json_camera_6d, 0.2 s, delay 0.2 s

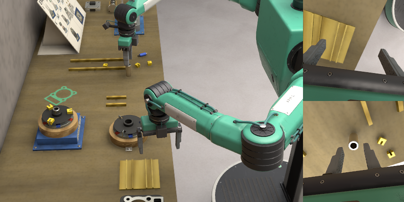R -99 -174 1903, 1 80 59, 21 -58 78, 41. L 26 149 1465, 1 80 60, 98 -12 14, 110. Camera 1082, -1 -80 -60
{"right": {"position": [-0.099, -0.174, 1.903], "rotation": [-0.977, -0.117, 0.180, 0.214, -0.583, 0.784], "gripper": 0.041}, "left": {"position": [0.026, 0.149, 1.465], "rotation": [-0.182, -0.589, 0.788, 0.983, -0.120, 0.137], "gripper": 0.110}}

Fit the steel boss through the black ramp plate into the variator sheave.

{"right": {"position": [-0.100, -0.157, 1.917], "rotation": [-0.977, -0.117, 0.180, 0.214, -0.583, 0.784], "gripper": 0.041}, "left": {"position": [0.026, 0.149, 1.465], "rotation": [-0.181, -0.589, 0.787, 0.983, -0.120, 0.137], "gripper": 0.110}}
